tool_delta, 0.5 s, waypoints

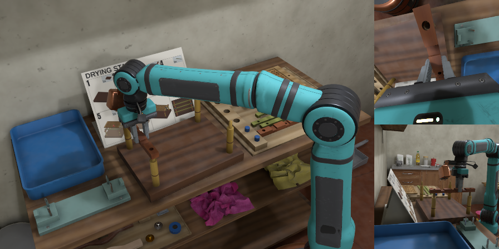R -181 781 940, 0 100 0, -86 0 -51, 25. Base. Camera 975, -2 62 79, 100 4 0

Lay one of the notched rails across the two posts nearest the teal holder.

R500500514500500500475 B500500500
